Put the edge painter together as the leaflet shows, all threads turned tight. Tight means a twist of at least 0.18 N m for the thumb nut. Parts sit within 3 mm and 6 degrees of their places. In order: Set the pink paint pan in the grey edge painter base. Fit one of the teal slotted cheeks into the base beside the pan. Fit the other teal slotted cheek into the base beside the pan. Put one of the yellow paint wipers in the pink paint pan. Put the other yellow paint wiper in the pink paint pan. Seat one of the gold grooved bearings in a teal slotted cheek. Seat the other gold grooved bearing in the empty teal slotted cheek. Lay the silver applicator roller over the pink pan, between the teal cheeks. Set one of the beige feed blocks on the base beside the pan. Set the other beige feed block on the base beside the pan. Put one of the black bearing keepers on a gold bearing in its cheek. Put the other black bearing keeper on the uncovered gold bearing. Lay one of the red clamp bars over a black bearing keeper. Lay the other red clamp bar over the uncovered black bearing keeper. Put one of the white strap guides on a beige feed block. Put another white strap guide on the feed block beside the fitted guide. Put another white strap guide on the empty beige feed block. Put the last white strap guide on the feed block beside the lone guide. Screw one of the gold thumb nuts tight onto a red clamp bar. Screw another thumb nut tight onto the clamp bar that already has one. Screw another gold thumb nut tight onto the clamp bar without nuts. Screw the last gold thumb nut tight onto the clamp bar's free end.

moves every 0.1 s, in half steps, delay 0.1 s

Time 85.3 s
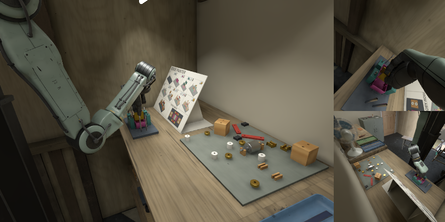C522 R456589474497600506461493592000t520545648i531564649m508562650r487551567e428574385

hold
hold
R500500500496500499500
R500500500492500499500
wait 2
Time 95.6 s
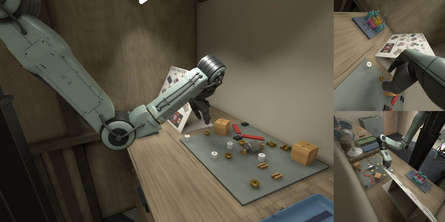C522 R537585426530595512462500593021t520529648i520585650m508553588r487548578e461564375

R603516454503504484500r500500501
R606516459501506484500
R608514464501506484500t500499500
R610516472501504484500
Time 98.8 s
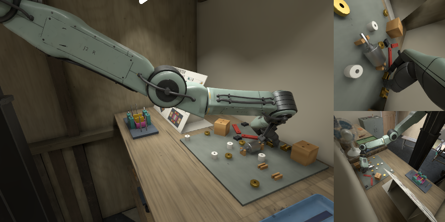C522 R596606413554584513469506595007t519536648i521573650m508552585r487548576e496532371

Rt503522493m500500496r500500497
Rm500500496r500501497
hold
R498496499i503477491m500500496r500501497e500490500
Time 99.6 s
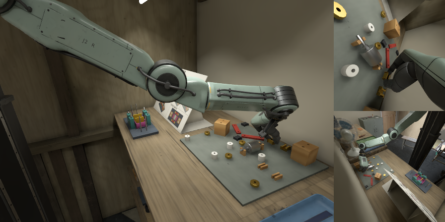C522 R596600412553584512469506595008t519536648i521573650m508553577r487550568e496525371

R500478500m500501499r500502499e502474501
Rt501511497
hold
hold
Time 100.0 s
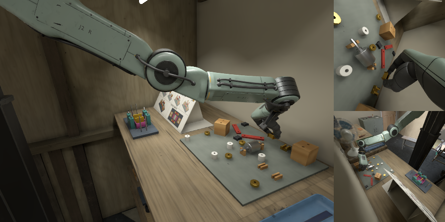C522 R596596412553584512469506595009t520535649i522573650m508554575r487552567e496522371

hold
hold
R493488502
R485478501500504500500
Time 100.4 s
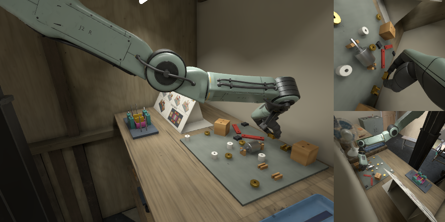C522 R596596412553584512469506595009t520536648i522573650m508554575r487552567e495523371

R474480502500508500500t501512497i501488496
R465484505500510500500t502514497i502486496
R462488507501510498500t502516496i502484495
R462488507501510498500t503519495i503482494
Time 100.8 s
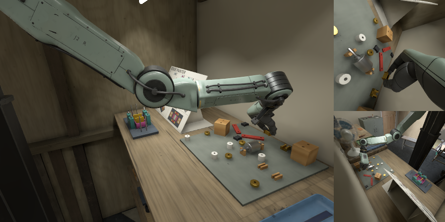C522 R590591413554584509475506597009t520536649i521573650m508554575r487552567e483537372

R458488505500510500500t503521493i504478492
R448488506502514501500t503523493i504477492
R436492509502518501500
R431492511500518500500i503477491
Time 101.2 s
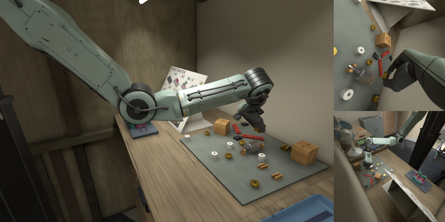C522 R579589414555583504485505599008t520537649i522573650m508554575r487552567e469548372

R426492514500520500500
R417494517502524501500
R407496520502526501500
R397496526500528500500
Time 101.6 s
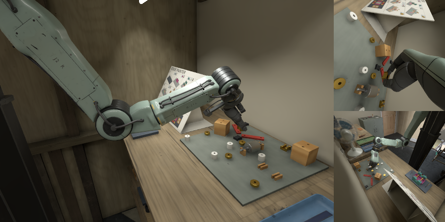C522 R561587417555584495502504600008t520536649i522573650m508554575r487552567e449559373

R391496530501532498500
R390494536503534499500
R393494539502532501500
R400494543500532500500
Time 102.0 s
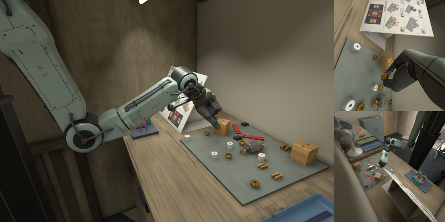C522 R537586424553583483526503596008t520536649i522573650m508554575r487552567e427565372

R407496546500530500500
R415496548502528501500
R419496548502528501500
R425494551501526498500
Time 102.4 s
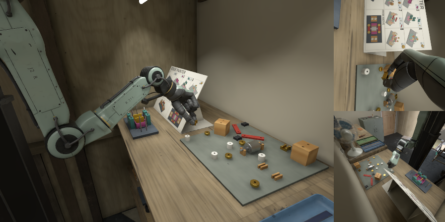C522 R517585433548583472548502588008t520536649i522573650m508554575r487552567e417566369

R428496554500526500500
R429496557500526500500
R429496563500528500500
R427494569502528501500
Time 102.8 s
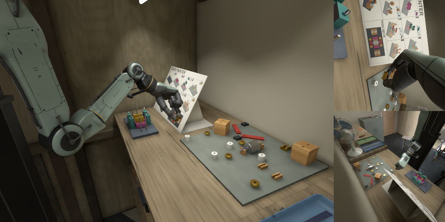C522 R500584445542583463565501576008t520536649i523573650m508554575r487552567e418566375

R427494577502530501500
R425496583500532500500t504522493i502478492
R426496587499532502500
R427498590499532502500
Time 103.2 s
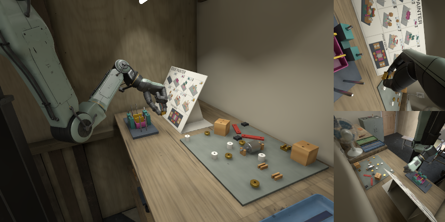C522 R483583462534583455581500559008t521536649i521573650m508554575r487552567e419562393

R432504587500530500500
R436510580502528501500
R451516562502522501500
R467524544501514503500
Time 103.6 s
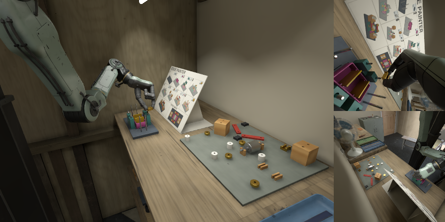C522 R468584480523583448592499539008t521536649i521573650m508554575r487552567e417554413

R482526524501508503500
R493522508
R500514500
Rt502518494i503483494
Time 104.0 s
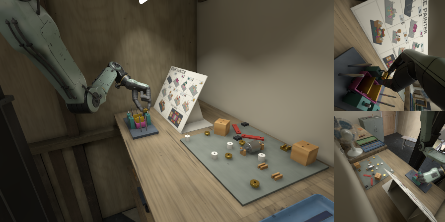C522 R464589485520583447594499534008t521536649i521573650m508554575r487552567e417552417

Rt501511497i502490497
Rt501510497
Ri501490497
hold
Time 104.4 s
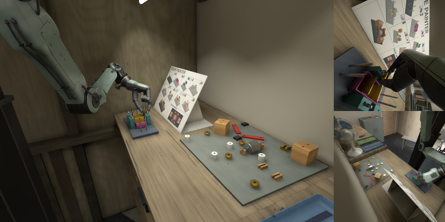C522 R464590484520583448594499534009t521536649i522573650m508554575r487552567e417552416

hold
R502494501499498504500
R504490501496498507500
R504494501496498507500
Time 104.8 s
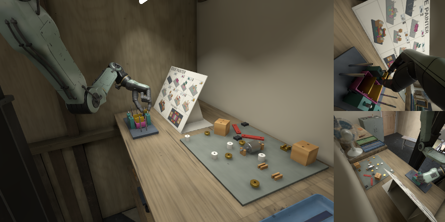C522 R464589484519583447594501535009t521536649i521573650m508554575r487552567e418552417

R502502501498498506500
R502502501499500504500
hold
hold
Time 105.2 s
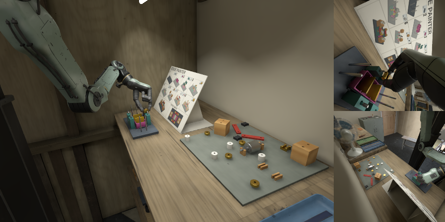C522 R465589485516582446593506536009t521536649i521573650m508554575r487552567e418551418

hold
hold
R501500498501496503500
R499502497501494503500t500511497
hold
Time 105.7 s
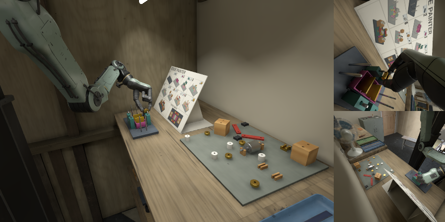C522 R465589485516583446593506537009t521536649i521573650m508554575r487552567e418552416

R500500500500498500500
hold
hold
hold
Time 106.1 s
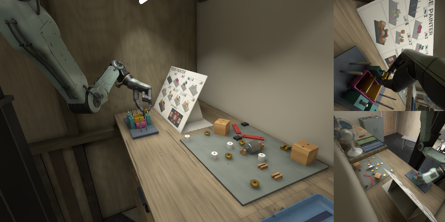C522 R465589485517583447592506539009t520536649i521573650m508554575r487552567e418552416

hold
R501500498502500501500
R500504500
R500506500
R500506500
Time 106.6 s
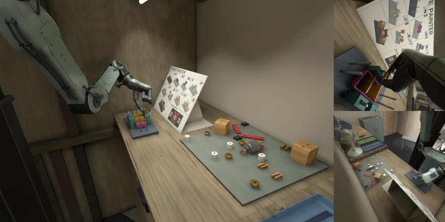C522 R465590485516583447592506539009t520536648i521573650m508554575r487552567e418552416

R500508500
R500508500
R500508500
R500510500
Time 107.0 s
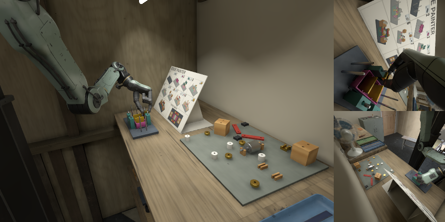C522 R465591485516583447592506539009t520536648i521573650m508554575r487552567e418553416

R500510500
R500508500
R500508500
R500510500
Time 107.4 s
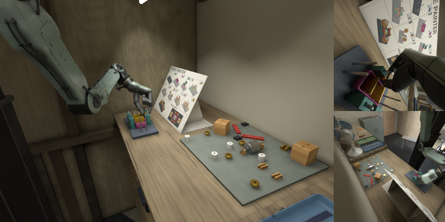C522 R465593485516583447592506539009t520536648i521573650m508554575r487552567e418553415

R500510500
R500508500
R500508500
R501506498
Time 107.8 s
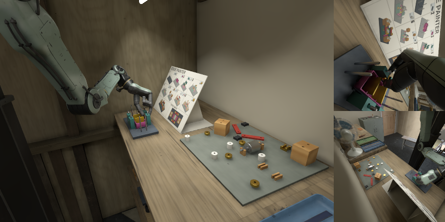C522 R465596485516583447592506539009t520536648i521573650m508554575r487552567e418553415

hold
R500500500
hold
hold
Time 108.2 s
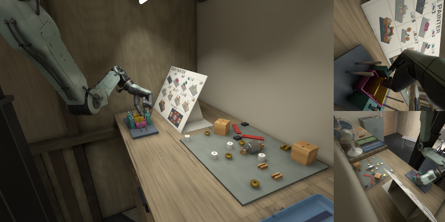C522 R465596484516583447592506539009t520536648i521573650m508554575r487552567e418553415

R500500500t500505499i501495499
R500502500t501500500i500499500
Rt500499500i500501500
hold
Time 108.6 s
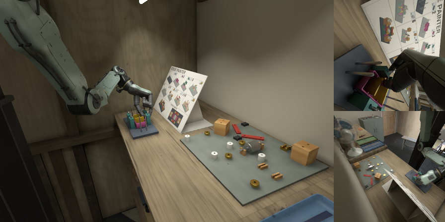C522 R465597485516583447592506539011t520534649i521574651m508554575r487552567e418553415

Rt500499500i500501500
Ri500501500
Rt500495500i499505500m500500501r500500501
Rt500491500i499511499m500500502r500498505
R500498500t500491500i499511499m500498508r500496508
R500494500t499496500i499507500m500498510r500497508
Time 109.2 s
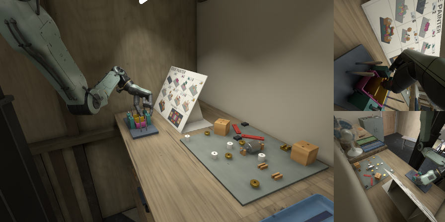C522 R465597485516583447592506539019t520529649i520580650m508554576r487552569e418553415

R500482500m500498509r500499506
R501468498t500501500m500500506r500500505
R510454489503500499500i500499500
R521448473m500501502
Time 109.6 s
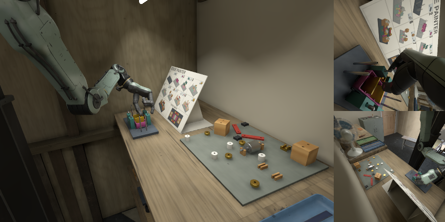C522 R465592484517584448592506539026t519525649i519588650m508552588r487549579e419553414

R543456446504500501500
R563470424506500502500
R575484411508498501500
R580494408508498501500
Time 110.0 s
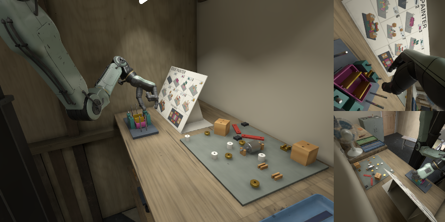C522 R476583472516586452592505540025t520525649i519587650m508553589r487549580e422559402

R582502409508500501500
R581504411508500501500
R585506414508500501500
R588506417509500499500
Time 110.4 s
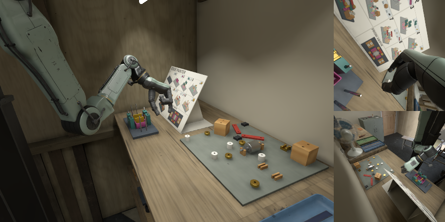C522 R494583452515590458591503541025t520525649i519587650m508553589r487549580e424563388

R591506420509498499500
R594508423510498501500
R597508428510500501500
R601506434509500499500
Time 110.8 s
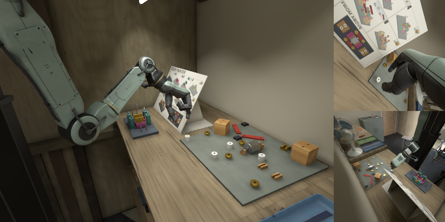C522 R514585435514593466591502542025t520525649i519587650m508553589r487549580e427564380

R604506439509498499500
R607508442511498499500
R611506450511498499500
R612508454511500499500
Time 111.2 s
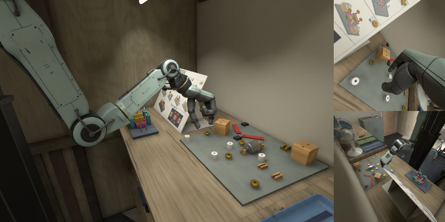C522 R537587421513595473591500542025t520525649i519587650m508553589r487549580e438562379

R614508459511500499500
R617506464511498499500
R617506469511498499500
R616506472511500499500
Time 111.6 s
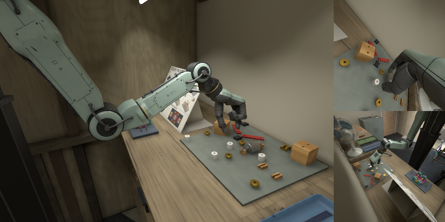C522 R560588414512597479590498543025t520525649i519587650m508553589r487549580e450558379

R610506477509500499500
R603508481509498499500
R591510485509498499500
R577512489507500498500
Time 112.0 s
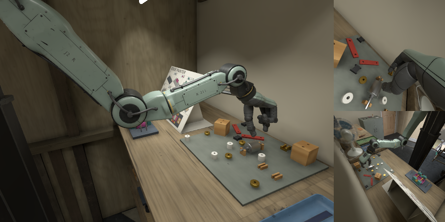C522 R584590408511598486590496543025t520525649i519587650m508553589r487549580e470547379

R570512491506500500500
R563516493
R552522494505500497500
R541528496
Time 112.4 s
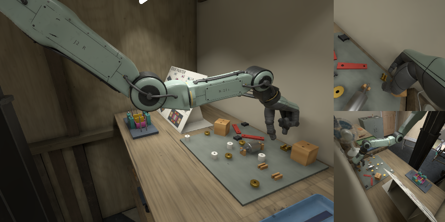C522 R601594405511599491590495543025t520525649i519587650m508553589r487549580e487533378

R527526500503498499500
R512524502
R501518503
hold
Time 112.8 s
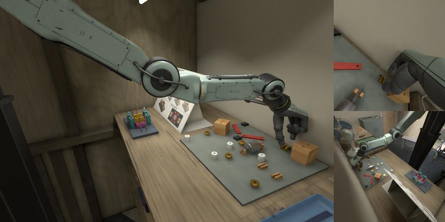C522 R606600404511599492590494544025t520525649i519587650m508553589r487549580e492526378

hold
hold
hold
R501508503500498500500t500502500i500496500
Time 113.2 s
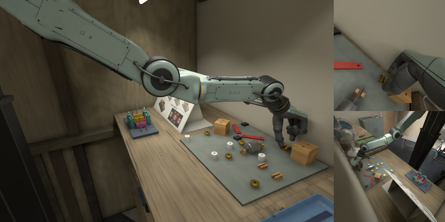C522 R606600405511599492590493544025t520525649i519587650m508553589r487549580e492527378

R501516503500496500500t500505500i501493500
R500522500t500505500
R500524500t500505500i501493500
R500520500t500504500i501494500
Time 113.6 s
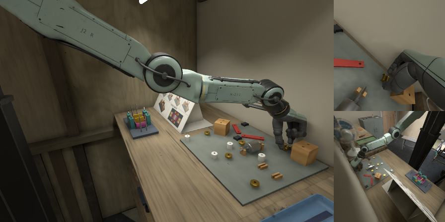C522 R606605405511599493589493546017t520531649i521580650m508553589r487549580e494523378

R500512500t500504500i501494500
Rt500505500i501494500
Rt500505500i500494500
Rt500502499i500498499
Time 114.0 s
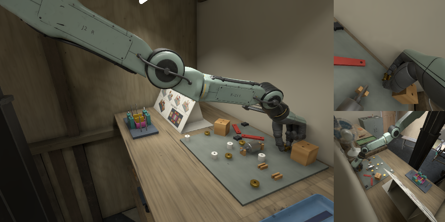C522 R606606405511599493589493545011t520533649i521574651m508553589r487549580e496521378

Rt500510498i501491497m500500499r500500499
Rt501518495i503483494m500500496r500500496
Rt502524493i504478492
Rm500500496r500500496
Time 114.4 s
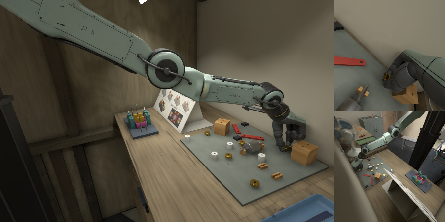C522 R606606405511599493589493545009t519534649i522572650m508553586r487549577e496522378

Rt503524493i503478492m500500496r500500497
Rm500500496r500500497
Rm500500496r500501497
R500502500
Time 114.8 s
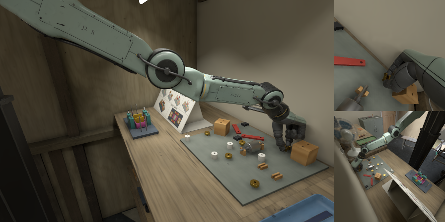C522 R606606405511599493589493545008t519535649i521571650m508553581r487549572e496522378

R499490502m500500496r500501497
R495476503
R485470508m500501497r500501497
R474470510
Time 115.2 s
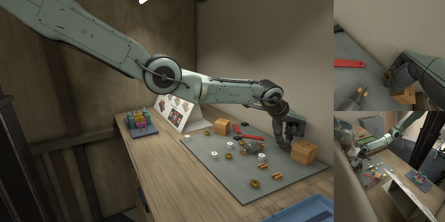C522 R606603405511599493589493545008t519535649i521571650m509553577r487550570e493525378

R468470513
R463472517499502502500m500500499r500501499
R451478522
R441482527499504502500
